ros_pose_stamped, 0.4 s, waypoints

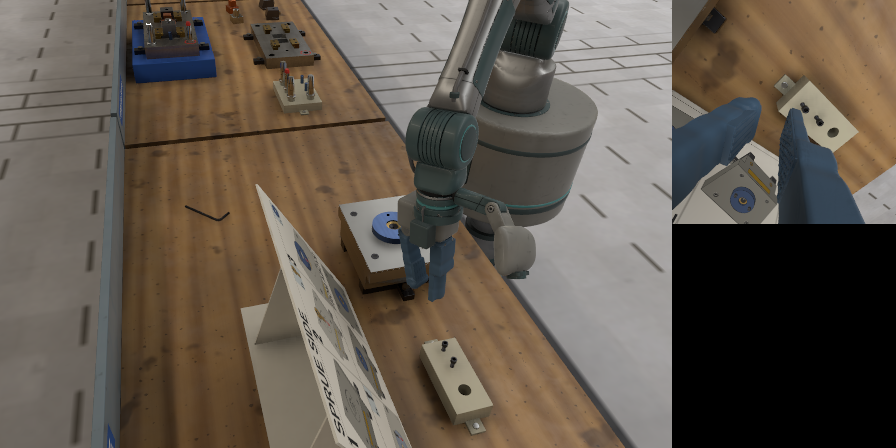R 464 478 976, -3 19 -98, -43 88 18, 21. Base. Camera 818 983 1584, -27 -73 -63, -95 31 4
pose: {position: {x: 0.4642, y: 0.4777, z: 0.9755}, orientation: {x: -0.222, y: 0.970, z: 0.095, w: 0.007}}
gripper: {position: 0.0212}
base: {forward: 0.0000, left: 0.0000, turn_left: 0.000}

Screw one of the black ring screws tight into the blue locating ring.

pose: {position: {x: 0.4571, y: 0.5463, z: 0.9513}, orientation: {x: -0.488, y: 0.867, z: 0.094, w: -0.046}}
